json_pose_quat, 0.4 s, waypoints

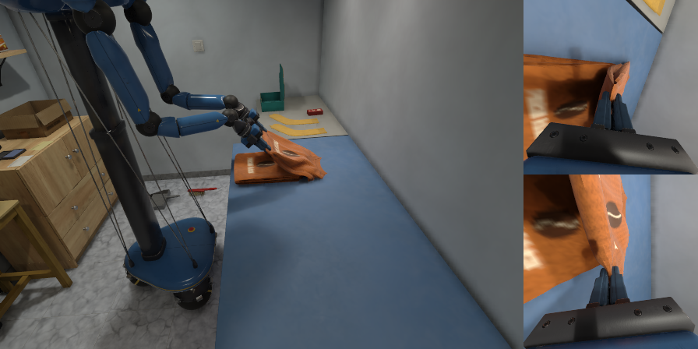R 598 -108 951, 69 -1 -73, 73 -1 69, 7. L 597 98 950, 68 -1 -73, 73 0 68, 8. Base. Camera 522 -1219 1528, 3 84 -54, 100 -7 -6
{"right": {"position": [0.598, -0.108, 0.951], "rotation": [0.263, 0.662, 0.652, 0.260], "gripper": 0.007}, "left": {"position": [0.597, 0.098, 0.950], "rotation": [0.263, 0.661, 0.655, 0.256], "gripper": 0.008}, "base": [0.000, 0.000, 0.000]}

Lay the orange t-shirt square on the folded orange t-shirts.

{"right": {"position": [0.492, -0.106, 0.870], "rotation": [0.274, 0.659, 0.646, 0.272], "gripper": 0.005}, "left": {"position": [0.489, 0.100, 0.870], "rotation": [0.277, 0.658, 0.647, 0.268]}}
